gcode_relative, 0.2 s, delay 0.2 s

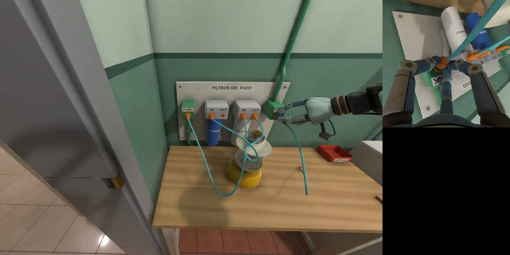R 582 -143 256, 56 56 -61, -7 76 64, 11, tips 0 -20 146, 5 8 144, -8 6 147. Base. Camera 110 213 523, 82 3 -57, 4 -100 0

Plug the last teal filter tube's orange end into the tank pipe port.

G91 G1 X0.2 Y0.8 Z0.0 A0.0 B0.0 C0.0 S0.0
